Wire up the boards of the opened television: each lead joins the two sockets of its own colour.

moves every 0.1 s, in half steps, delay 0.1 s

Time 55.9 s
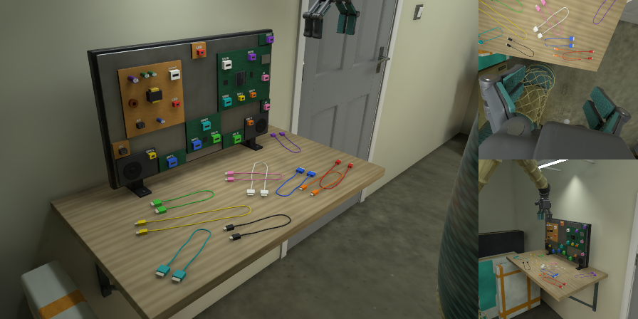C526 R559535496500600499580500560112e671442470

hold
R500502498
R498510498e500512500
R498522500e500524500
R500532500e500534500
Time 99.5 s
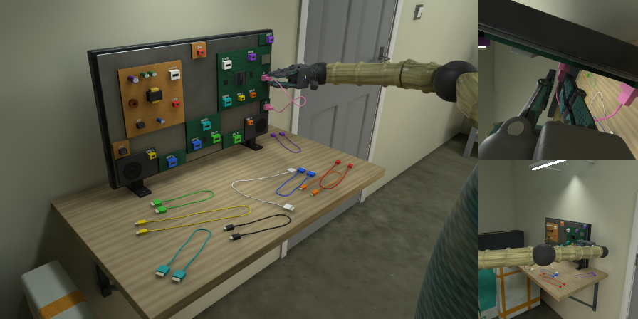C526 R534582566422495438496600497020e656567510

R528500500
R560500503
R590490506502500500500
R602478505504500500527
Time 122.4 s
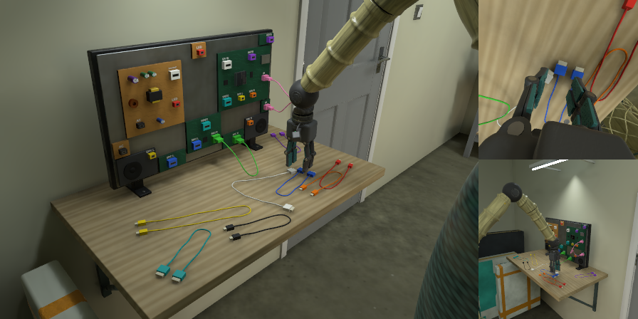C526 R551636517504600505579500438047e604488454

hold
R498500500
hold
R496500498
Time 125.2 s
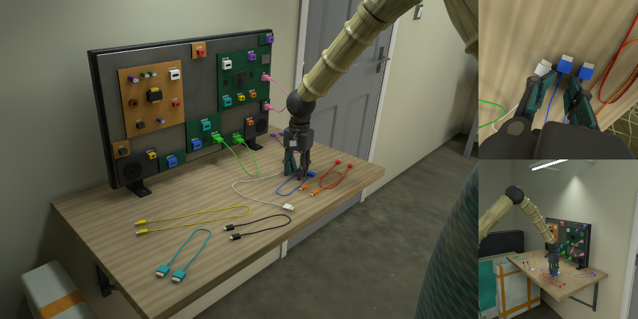C526 R550643515503600504579500439036e601492456

R504498504
hold
hold
R502504502500502500493
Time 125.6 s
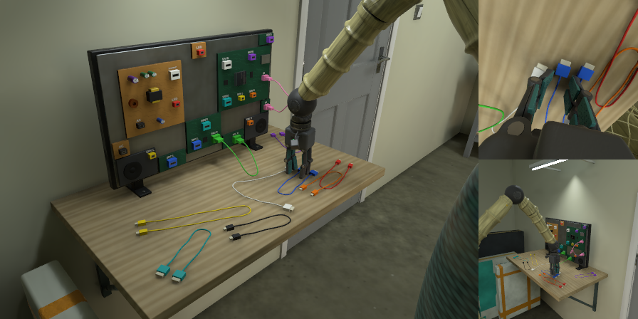C526 R551642516504600505579500439037e600492456

R504508504500506500500
R504508504
hold
hold
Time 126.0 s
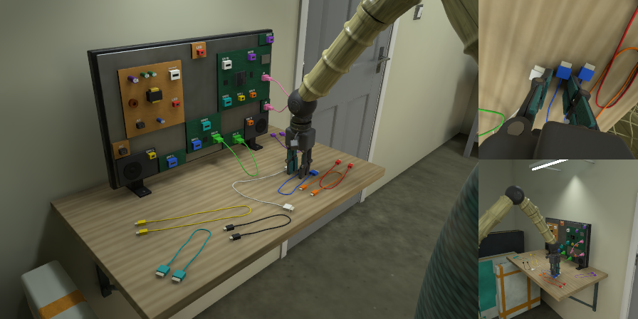C526 R551643517504600505578500437032e600492456

R500502502502500500468
hold
hold
R500502500
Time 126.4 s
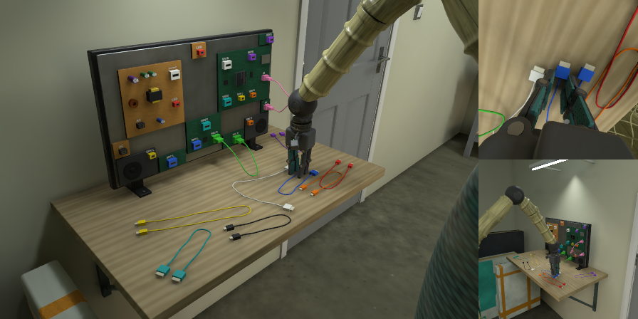C526 R551643517504600505577500437022e600492456

hold
hold
R496474498500498500500
R488444495500492500500
R460428480500476500500
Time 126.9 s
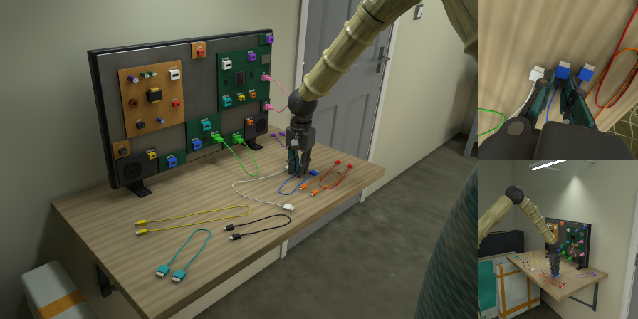C526 R551641517504600506578500437022e600491455

R425432467500458500500e515480485
R401444461498442500500e508492497
R391452458498432502500e502502504
R387456456500426502500e497510512
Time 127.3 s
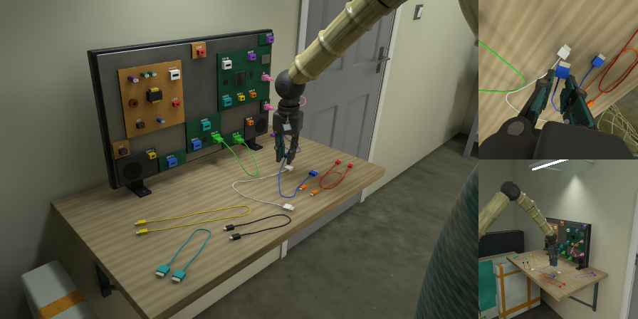C526 R536627511503600506593500463022e603487451

R384458454502422502500e492518517
R381464456502422502500e484524521
R383472462502424500500e474532524
R386488474504430500500e461544529
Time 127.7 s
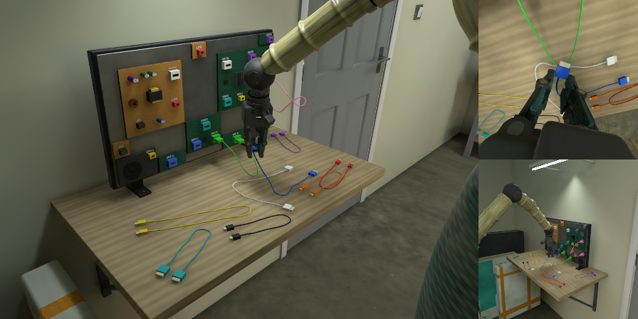C526 R511618502498600507598501521022e600490454

R391508489504438502500
R414522517502452502500
R440528541502468502500
R460520545502486502500
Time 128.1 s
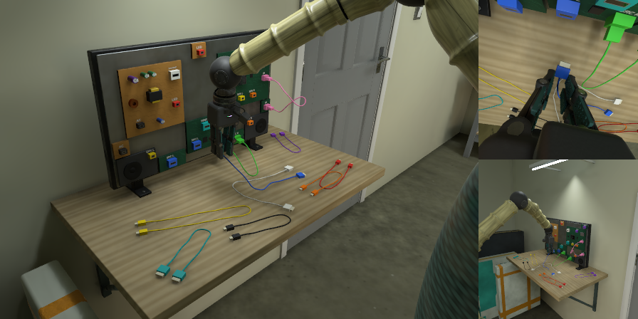C526 R488618500495600507578500563022e591502461

R471508536
R482500519
hold
hold
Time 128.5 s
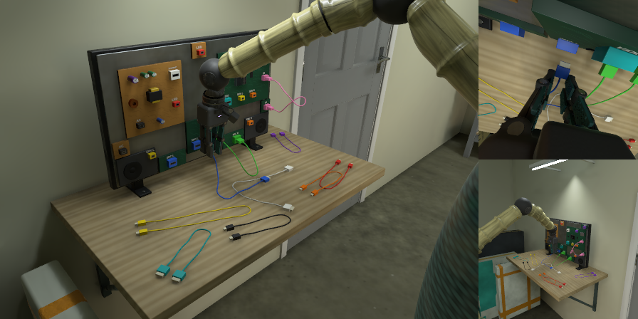C526 R481621507494600507574500568022e586509465

hold
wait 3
R502500500
hold
hold
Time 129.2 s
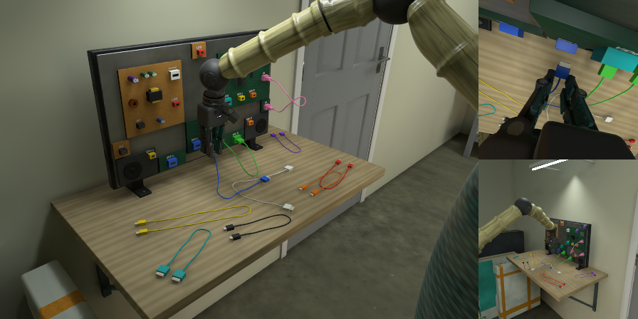C526 R481621508493600507574500568022e586509464

R500498500
hold
R496498500500498500500
R488498499
R486496501
R488498501
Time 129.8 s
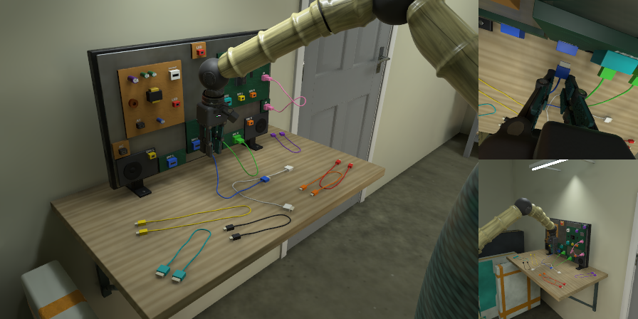C526 R480620508493600507573500568022e585510464

R490498503
R494500505
R496500504
R496500504
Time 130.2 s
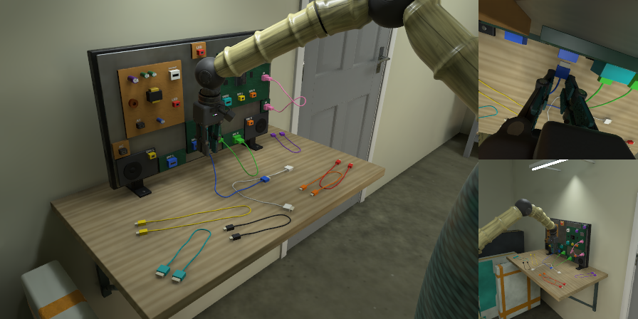C526 R478620509493600507573500568022e584511465

R494498505
R491500507
R489500509
R487500513
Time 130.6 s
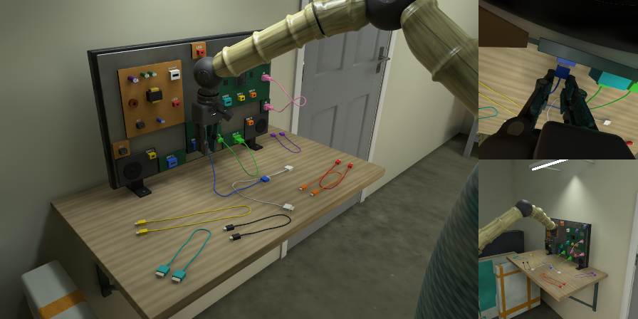C526 R477620510494600507573500568022e583513465

R484500517
R484500519
R487500515
hold
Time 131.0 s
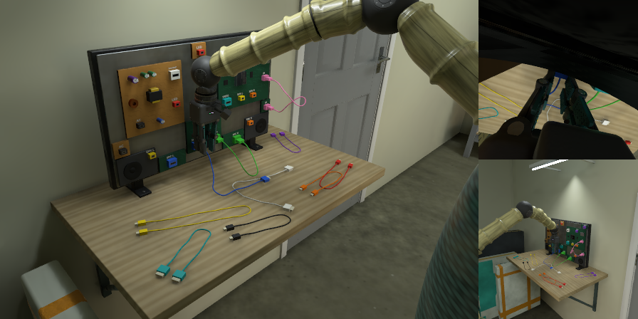C526 R476620511495600506573500568022e581515465

R491500511
R495500506e510496505
R500500500
R504500496
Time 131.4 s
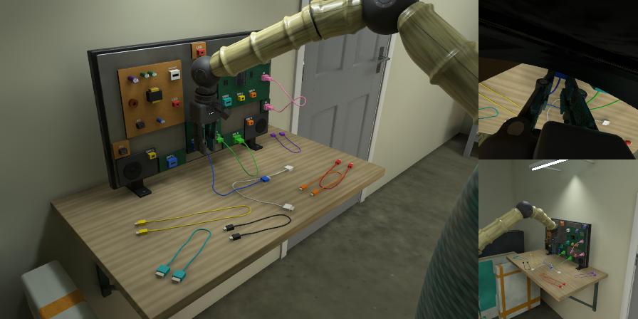C526 R476620511495600506573500568022e582515466

R505500494
hold
hold
R502498498
R500498500498500498511
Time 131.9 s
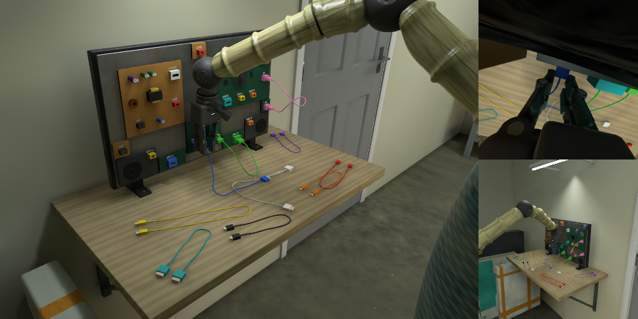C526 R476620511493599508573500568022e583513466

hold
R500500500500500500500
hold
hold
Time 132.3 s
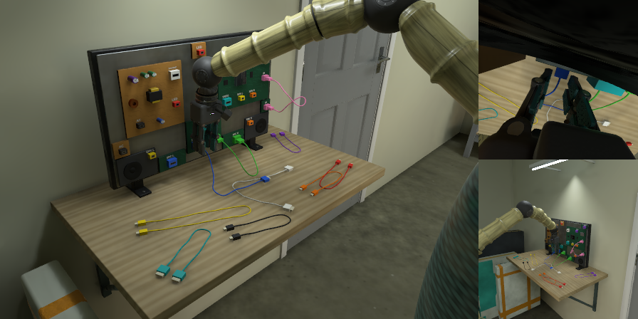C526 R476620511494600507573500568033e583514466

hold
R511478487
R526458474500504500500
R548450460500524500500
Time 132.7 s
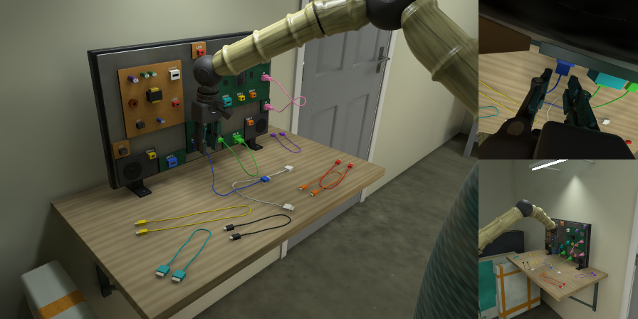C526 R477617509493600507573500568033e584512465

R566462454498548498514
R580492461496568498500
R587520471496582498500e516446449
R588534482498588498500e504458448
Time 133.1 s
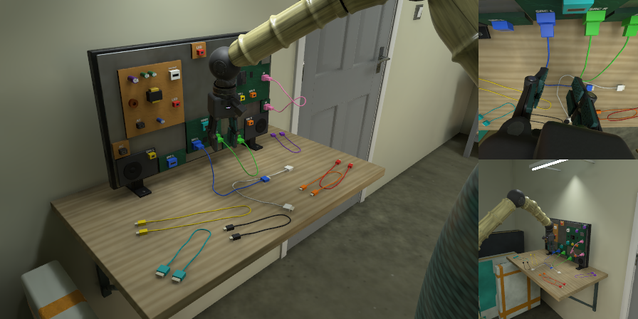C526 R493612500497600508594500534047e590497455

R586536485500590498500
R582536485500588496500
R577538489502586496500
R570542502504586496500
